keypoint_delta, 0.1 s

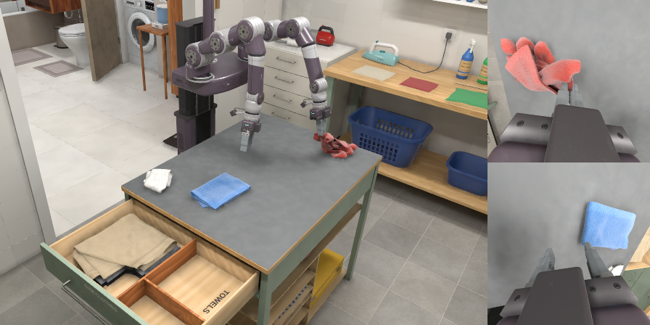R 50 935 1646, -13 96 -23, -31 -26 -91, 59. L 407 938 1816, 17 97 -17, -77 2 -64, 6. Base. Camera 1911, 2 52 85, 100 -4 0

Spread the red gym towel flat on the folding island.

R494492498509496523520512516 L489475503500500503496500494
